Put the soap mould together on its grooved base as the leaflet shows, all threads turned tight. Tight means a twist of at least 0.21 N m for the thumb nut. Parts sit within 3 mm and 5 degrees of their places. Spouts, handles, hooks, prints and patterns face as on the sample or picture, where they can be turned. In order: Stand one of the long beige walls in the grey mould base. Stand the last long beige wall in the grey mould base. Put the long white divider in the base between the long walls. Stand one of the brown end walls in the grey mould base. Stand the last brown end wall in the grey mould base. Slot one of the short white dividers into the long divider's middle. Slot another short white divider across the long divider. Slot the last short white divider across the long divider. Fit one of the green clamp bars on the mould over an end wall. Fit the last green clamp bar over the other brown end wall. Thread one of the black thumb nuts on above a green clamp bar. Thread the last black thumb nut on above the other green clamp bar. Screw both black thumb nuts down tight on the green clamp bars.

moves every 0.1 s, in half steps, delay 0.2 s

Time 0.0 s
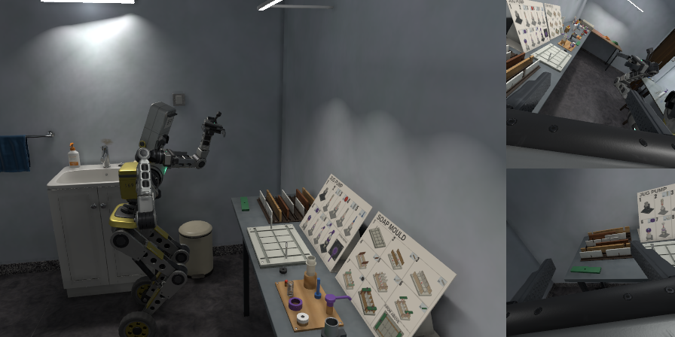C517 R424619686589515543542505410110e385671625 L442612795521513403407471476110e406672857

hold
R500496500 L500496500
R500488500e500488500 L500488500e500488500
R500476500e501478502 L500476500e500476500
R500466500e501466502 L500466500e498466501
R500458500e499456498 L500458500e500458500
R500448500e496446496 L500448500e504450500
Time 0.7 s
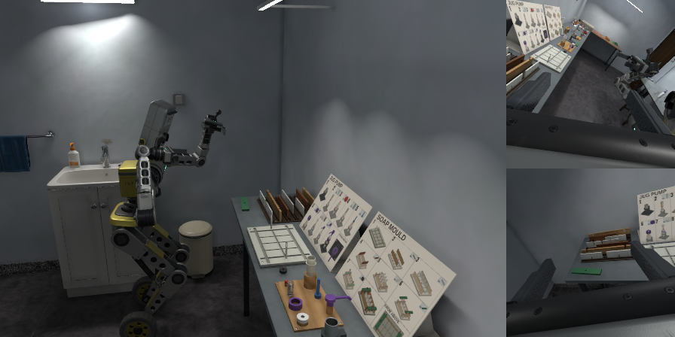C517 R424614686589515543542505410110e385666625 L442607795521513403407471476110e406667857

R500452500e496450497 L500452500e504454498
R500460500e500460500 L500460500e500460500
R500464500e501466502 L500464500e498464501
R500458500e500460500 L500460500e500460500
R500456500e500456500 L500458500e500458500
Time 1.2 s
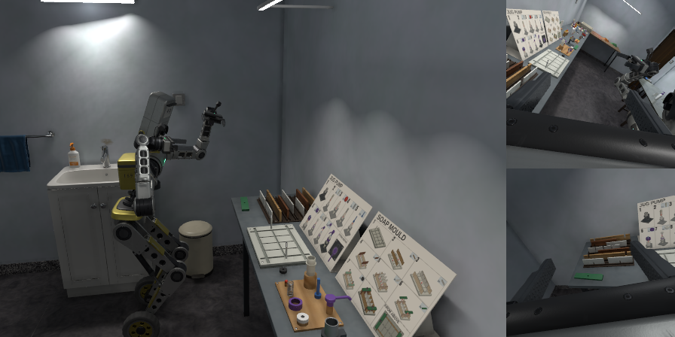C517 R424601686589515543542505410110e384653624 L442594795521513403407471476110e406655857

R500458500e500458500 L500458500e500458500
R500460500e500460500 L500458500e500458500
R500460500e500460500 L500458500e500458500
R500460500e500460500 L500460500e500460500
R500462500e500462500 L500462500e498462501
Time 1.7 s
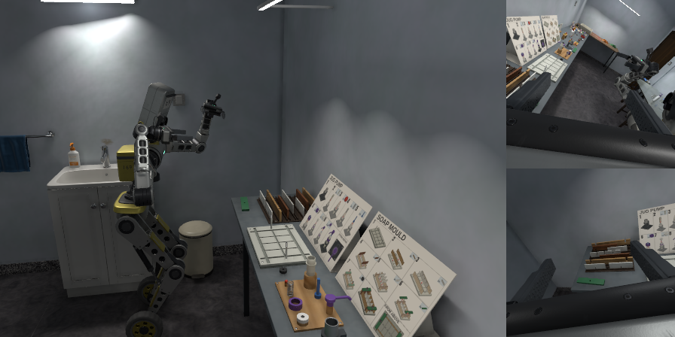C517 R424589686589515543542505410110e384641624 L442582795521513403407471476110e406643857

R500460500e500462500 L500462500e498462501
R500460500e503460501 L500460500e500460500
R500462500e503462501 L500460500e500462500
R500464500e500464500 L500464500e500462500
R500468500e501470502 L500468500e498468501
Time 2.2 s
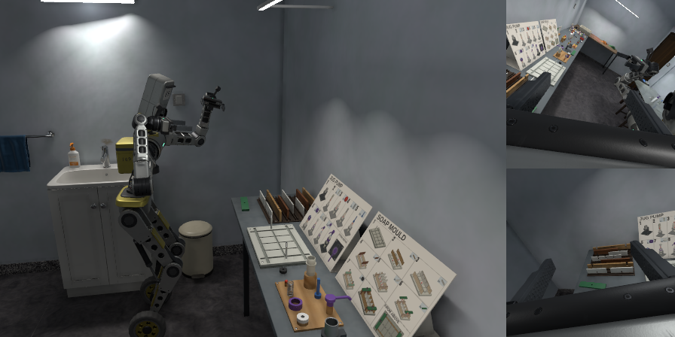C517 R424579686589515543542505410110e384631624 L442572795521513403407471476110e406632857

R500478500e504480504 L500478500e496478500
R500490500
hold
hold
hold
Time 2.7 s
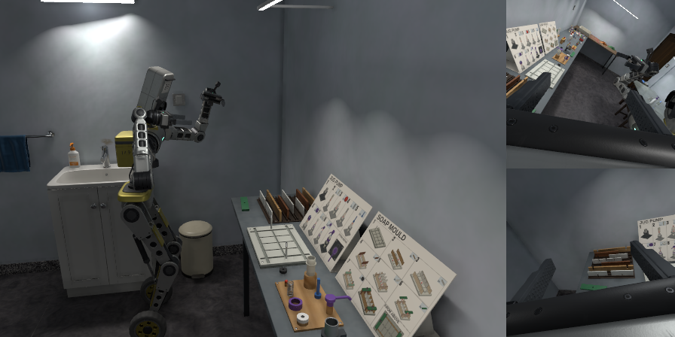C517 R424574686589515543542505410110e385626625 L442567795521513403408471476110e406627857

hold
hold
R506504499499500503500
R525514496497502508500
R550532493496504518500
R573554490493506526500
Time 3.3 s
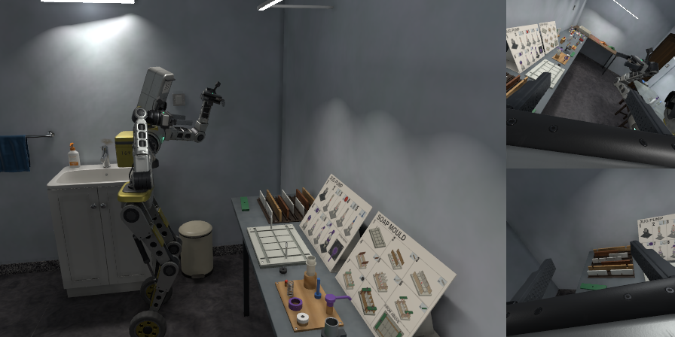C517 R426575686589518542542505409110e385626625 L442567795521513403407471476110e406627857

R589582486489508532500
R597610483486508539500e484510499
R592634478483508542500e479508497
R579654474479508542500e479508497
R559658475478508540500e483506497
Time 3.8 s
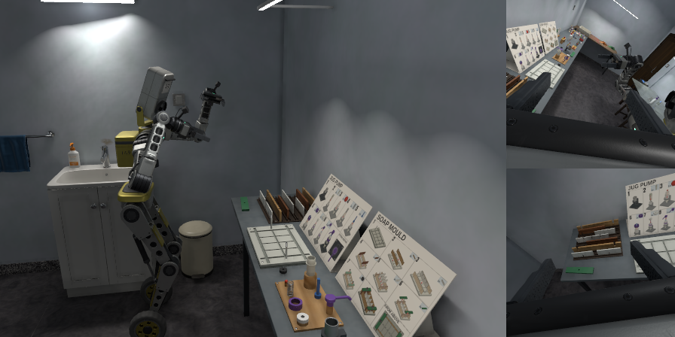C517 R450600682580550533534508406110e381628625 L442567795521513403407471476110e406627857

R535646476480506535500e484504499
R516622478483502529500e483504497
R505586484488500520500e491504500
R503542492e496500500
R499512498497500504500e500498500
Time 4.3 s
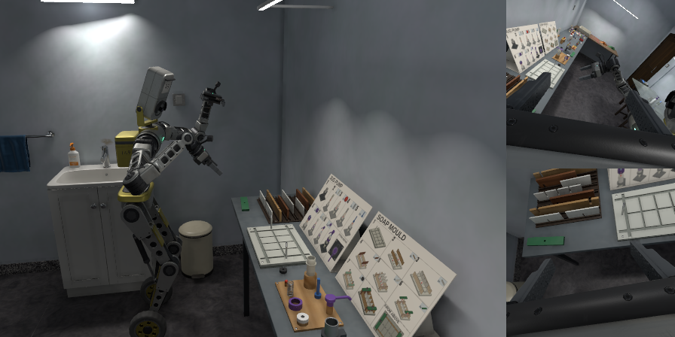C517 R459634676563575520529501404110e378630624 L442567795521513403407471476110e406627857

hold
hold
R500500500
B500500498
B500500490
B500500479
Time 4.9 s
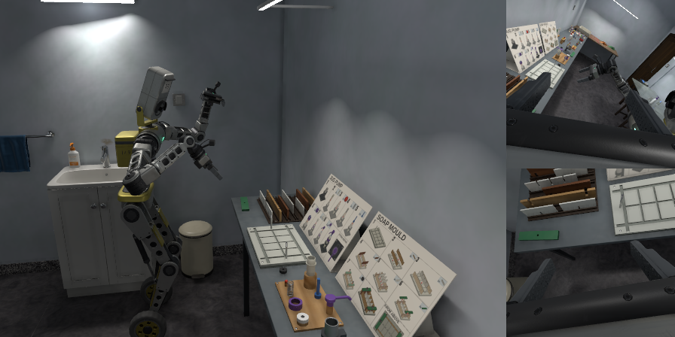C517 R459637676561577519529500404110e377630624 L442567795521513403407471476110e406627857

B500500467
R499500498 B500500456
B500500446
R499500498500502500500 L501500497 B500500439
B500500432
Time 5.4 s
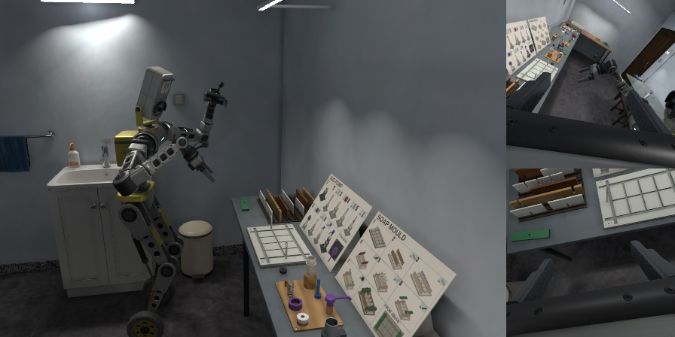C517 R449637663563577512518500402110e359630622 L446567784510513401405471487110e420627848

B500500427
R499500498 B501500424
B501500423
B500500424
B500500427
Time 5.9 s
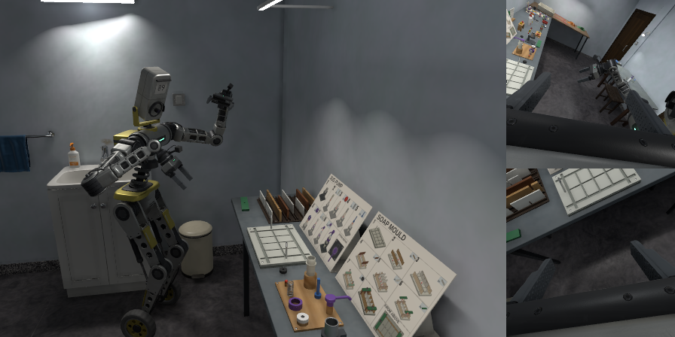C517 R426637641564577495493500400110e331630622 L452567759486513402405471510110e440627830

B500500432
B500500438
B500500445
R501500502 B500500454
B500500465
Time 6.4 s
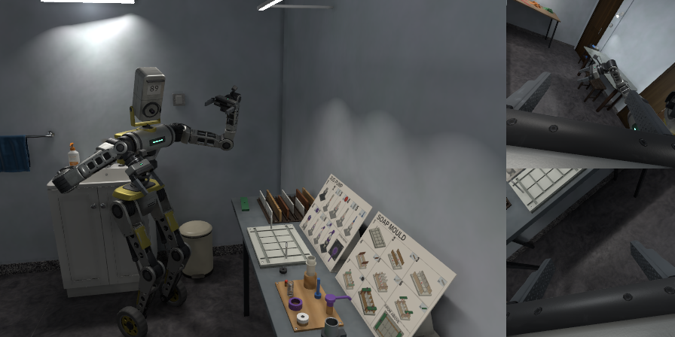C517 R394637624560577479466500406110e298631632 L451567731460513409411471535110e459627802

R503500501 L501500502 B500500477
B500500488
R503500501 L502500504 B503500497
R503500501500498500500 B511500502
R502500499 B522500504
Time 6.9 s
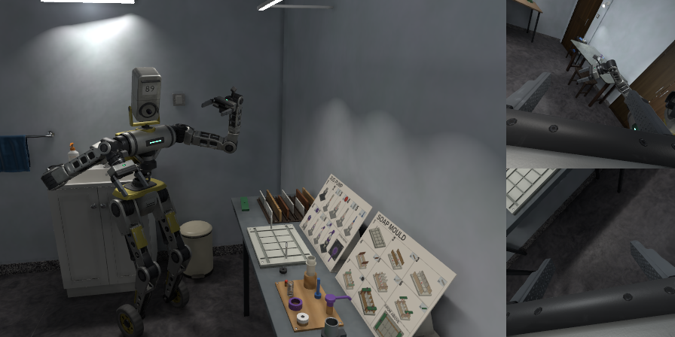C517 R379637620557577471455500411110e285630638 L448567719449513415416471546110e464627789

R503502496500500500500 B533500505
B542500506
B550500507
B556501508
B561501509
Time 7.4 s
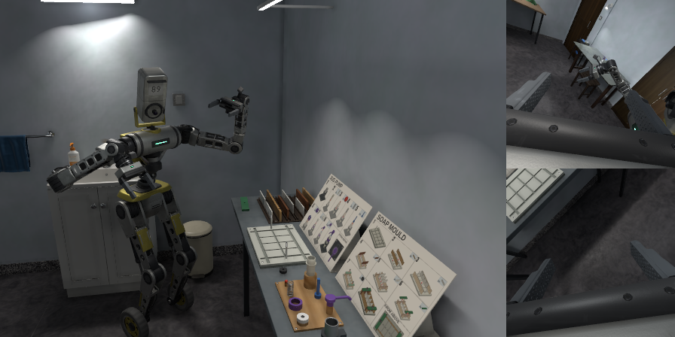C517 R395637611558576473458500409110e302630626 L461567711451513414415471544110e479627780

B565501509
R500500500 B567500509
B566500509
B563500509
B559501509
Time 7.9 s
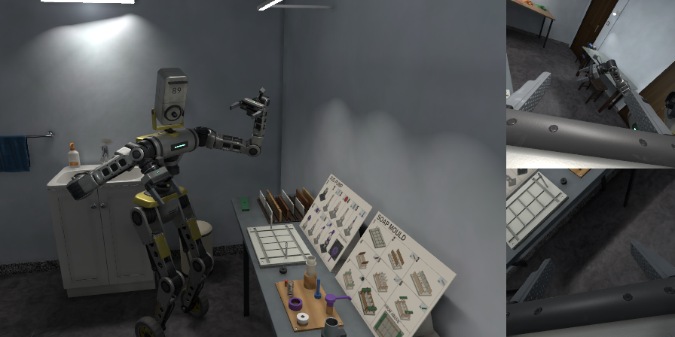C517 R428637592559577475461500408110e336630604 L492567695454513412414471541110e507627764

B554501508
B547501507
B538500506
B528500504
B518500502
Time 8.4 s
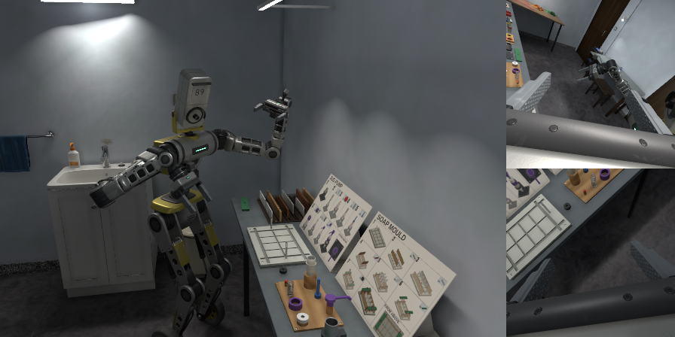C517 R457637578560577477463500407110e363630587 L518567682456513411412470538110e529627753

B508500502
B502500508
B502500522
R501500502 B505500538
B508500552
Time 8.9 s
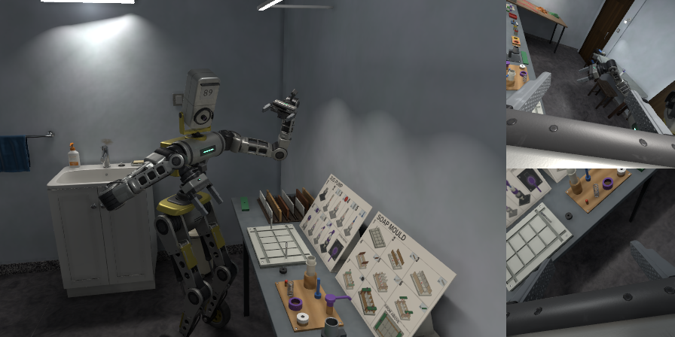C517 R466637575561576478466500406110e371630583 L523567681459513410412471536110e532627754

R503500501 L501500502 B510500561
L499500503 B511501567
R503500501 B510501567
B509501562
B508500553
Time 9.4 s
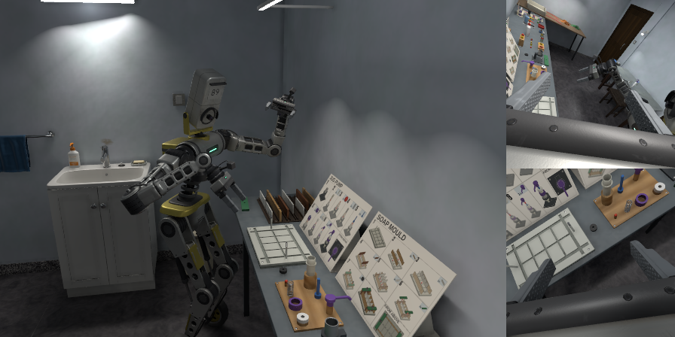C517 R496637586564577492487500401110e404629572 L530567702479513403406471516110e521627776

R497500499 B506500541
B504500526
R497500499
R496500497 L500500496
L500500496
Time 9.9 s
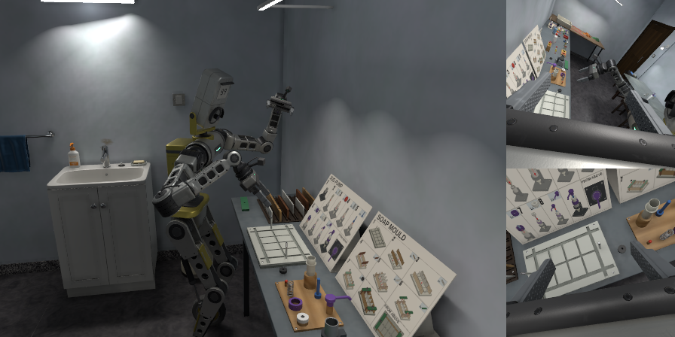C517 R517637598564577502503500400110e424630570 L531567718495513401404471501110e513627787

hold
hold
R486500498500498500500 L511522504504500498460
R468498494 L521546505509500495460
R451498491500496500500 L532572511512500494460
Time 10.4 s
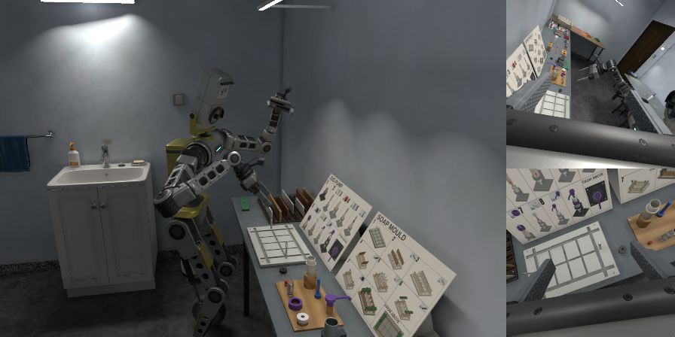C517 R516637597564577501502500400110e423630570 L531567717494513401404471502110e513627787

R444498490500494500500 L541590515516500492460
R451498491500494500500 L547600517519498493500
R466498495 L548602516519498493500
R483500497499498503500 L548604516519498493500
L547604517521498492500
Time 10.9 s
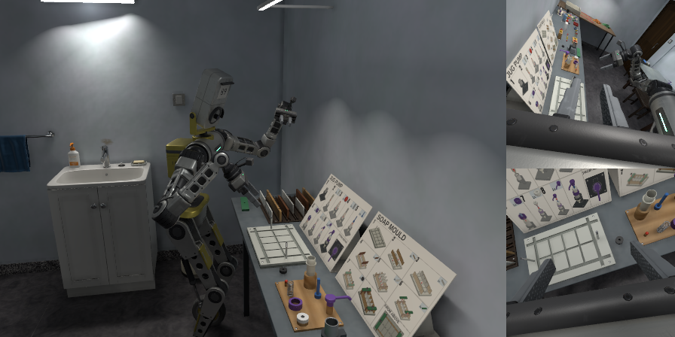C517 R503636595565576505507500400110e418646578 L542590720496527404403477497030e508636790

L547602517521498492500e486524503
L548602516521496492500e488522499
L548602516520496495500
L547602519520496495500
L547604519521496494500
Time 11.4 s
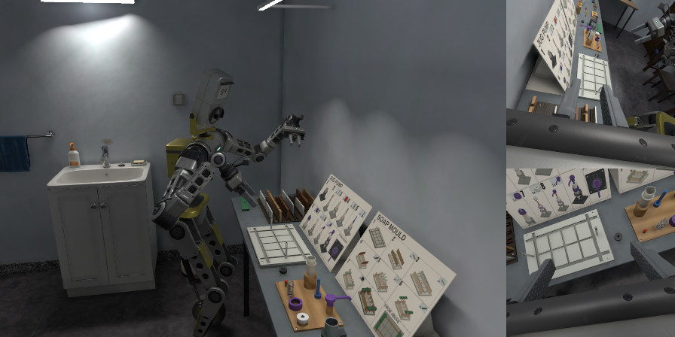C517 R502637595564577505507500400110e418646578 L555618725501544410401485492030e504643791

L549602518521496492500
L549600518521496492500
L547600519521494494500
L547602519520494495500
L547602517520494495500
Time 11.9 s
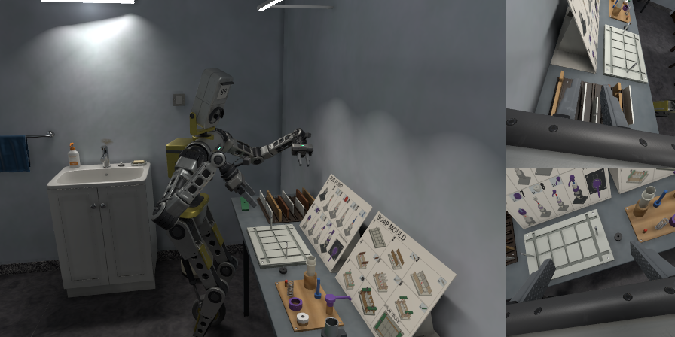C517 R502637595564577505507500400110e418646578 L568646730507560421401493486030e502646791

L539600514518494495500e503518479
L530596511514496497500
L520576508508498498500
L509550504
L500524500
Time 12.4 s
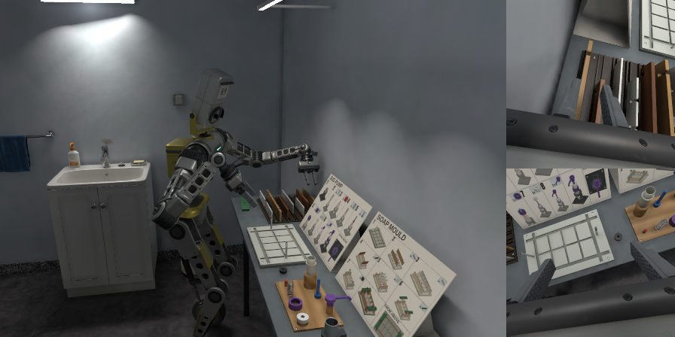C517 R502637595564577505507500400110e418646578 L578671734512571431402499482030e503649786

L500508500
hold
L500498500
L500500500
L500516500
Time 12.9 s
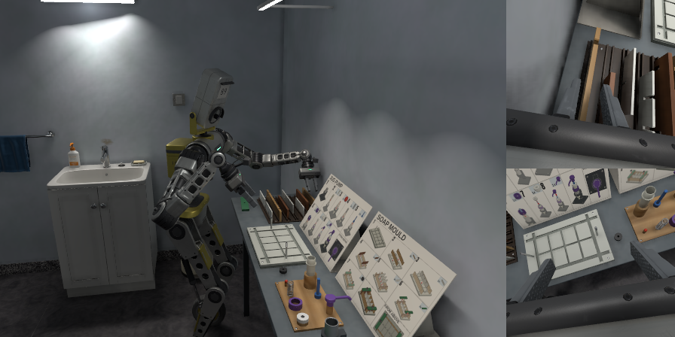C517 R502637595564577505507500400110e418646578 L579678734513572432402500482030e502651785

L499536498
L499552498
L500558500
L499548498
L499532498
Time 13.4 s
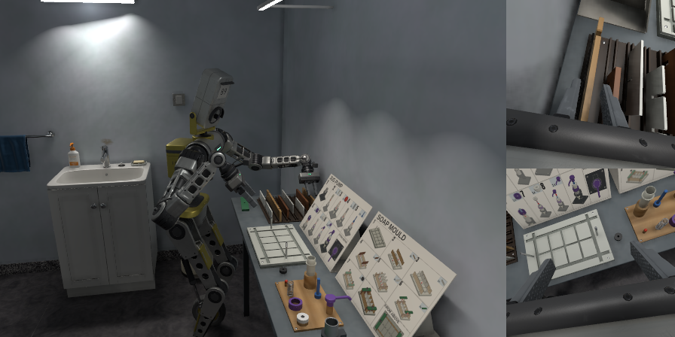C517 R502637595564577505507500400110e418646578 L579689734513572432402500482030e501653784

L498516501
hold
L501500502
hold
hold
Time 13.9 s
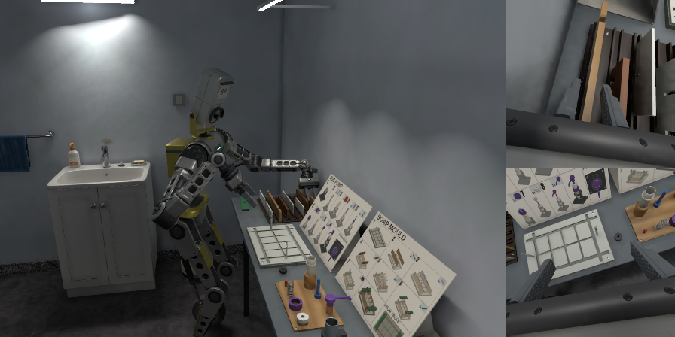C517 R502637595564577505507500400110e418646578 L579693734513572432402500481030e501654783

L499500498500500500470
hold
hold
hold
L500496500
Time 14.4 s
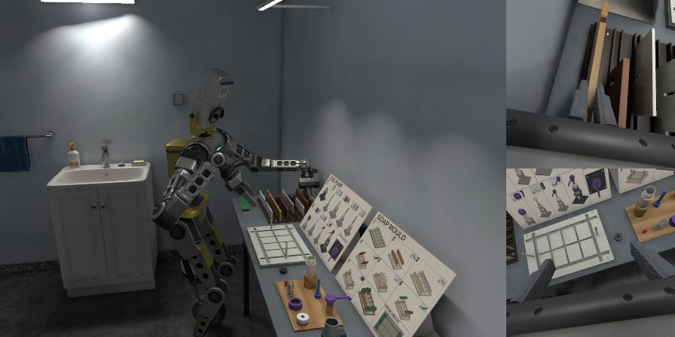C517 R502637595564577505507500400110e418646578 L579693734513572432402500481009e501654783

L500478500
L500454500
L495424498
L484408495
L457420481e480500528
L427446467500500500500
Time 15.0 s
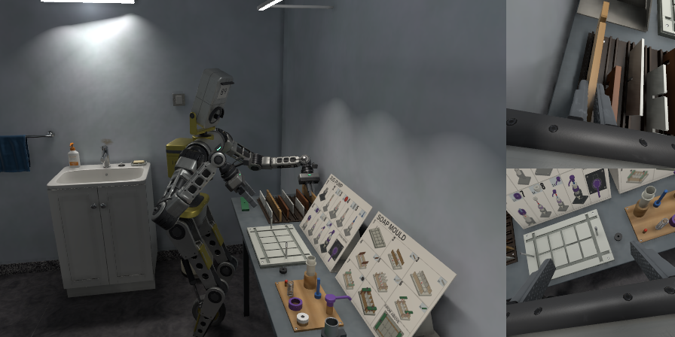C517 R502637595564577505507500400110e418646578 L579684734513572432402500481009e501652785

L409474458
L406492451
L413500439
L424500424
L441500411e499526471
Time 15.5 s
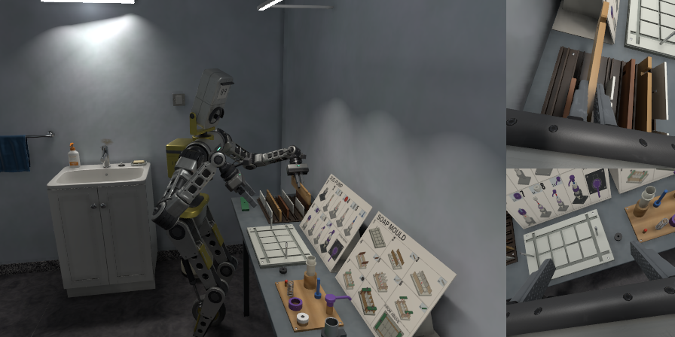C517 R502636595564577505507500400110e419646577 L557671723514572432402500481009e490656795

L459500402e515528450
L479500396
L493498394
L500498393
L503498391
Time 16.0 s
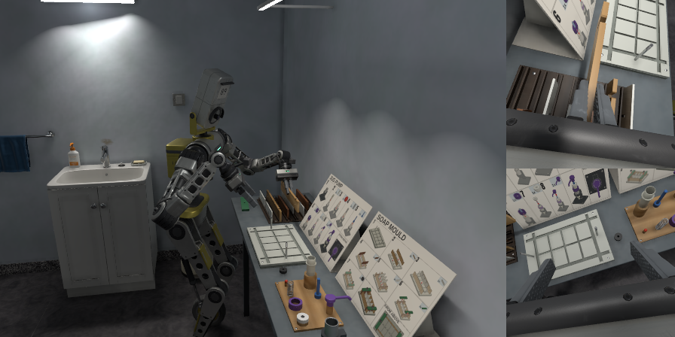C517 R502637595564577505507500400110e418646577 L545671697513572432402500481009e495662781

L503498391
L504500393e525502411
L502500394
L502498394
L504498393
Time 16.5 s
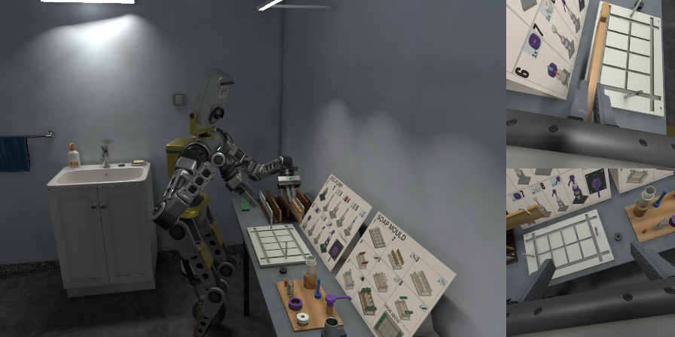C517 R502637595564577505507500400110e418646577 L546671667513572432402500481009e504662757

L504500393
L503506395
L504514402e496478417
L503536427e486492437
L502556454
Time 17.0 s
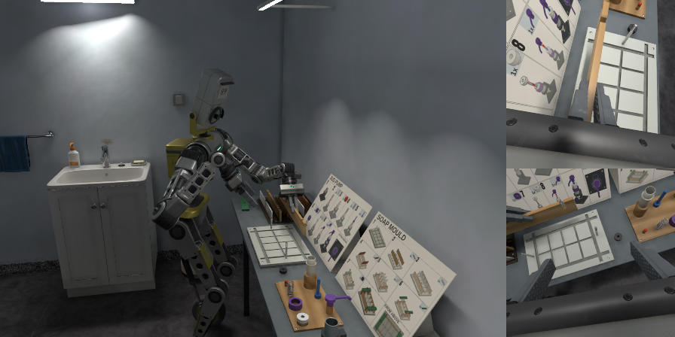C517 R502637595564577505507500400110e418646577 L547671641513572432402500481009e507657737

L503566480
L503562496
L501544502
L501524502
L498510501
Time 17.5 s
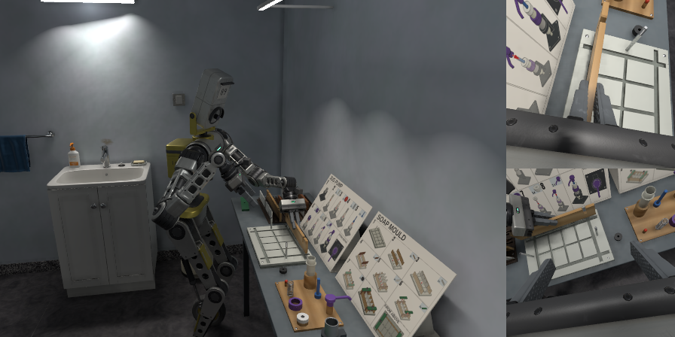C517 R502637595564577505507500400110e418646577 L547685629513572432402500481009e503657727

L498504501
hold
hold
L502504499
L501510497
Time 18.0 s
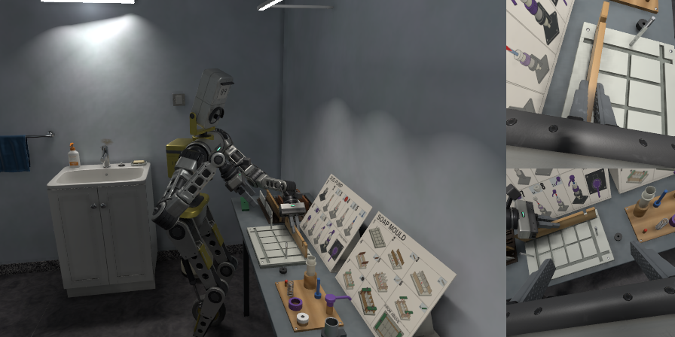C517 R502637595564577505507500400110e418646577 L547688629513572432402500481009e502658728

L499514498
L500516500
L501512502
hold
L500504500500500500500
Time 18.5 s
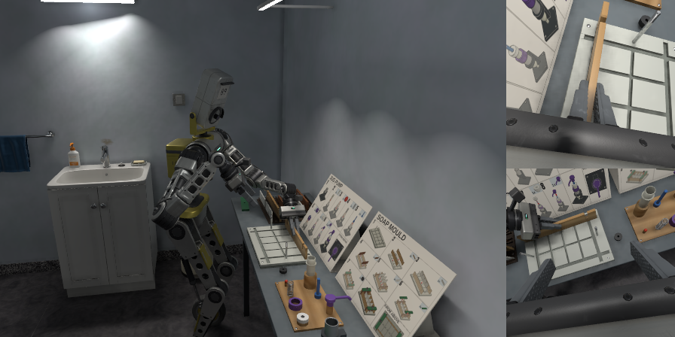C517 R502637595564577505507500400110e418646577 L547691628513572432402500481010e502658727

hold
L500500500
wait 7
L500500500500500500521
hold
hold
hold
hold
hold
hold
L500488500
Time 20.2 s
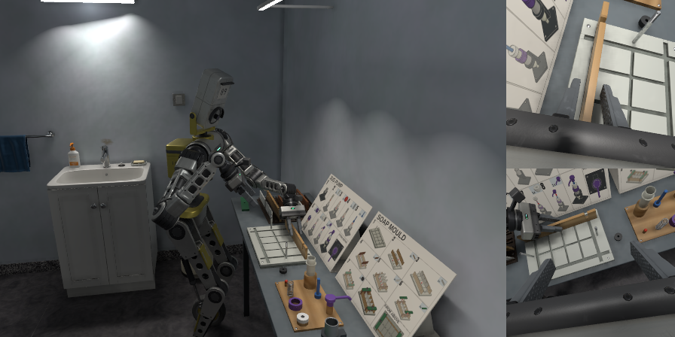C517 R502637595564577505507500400110e418646577 L547691629513572432402500481030e502658727

L500468500
L499440507
L496418518
L491424545
L483452578
L480478598503500501500e496528581
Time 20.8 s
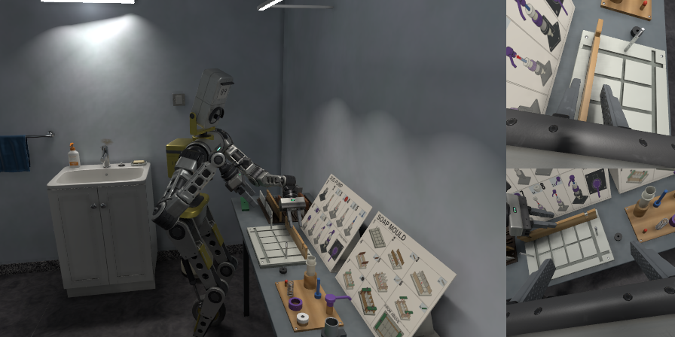C517 R502637595564577505507500400110e418646577 L546677631513572431402500481030e506656732

L476494604e487530585
L476502604e483528590
L477504606503500501500e479522591
L478502607e474514591
L476502608e471508593
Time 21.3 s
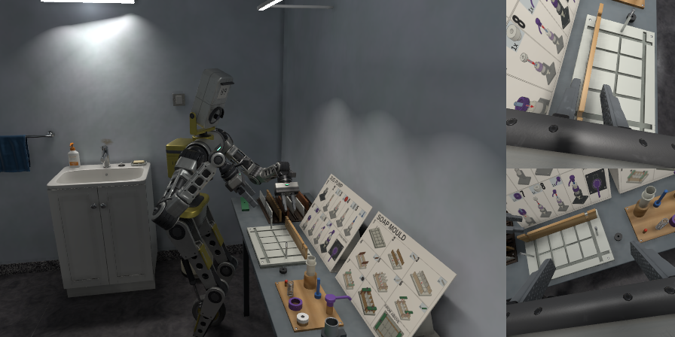C517 R502637595564577505507500400110e419646577 L541672658514573433402500481030e503663756

L475504607504502503500e466504593
L475504607
L477504606
L478504607
L478502607503500501500
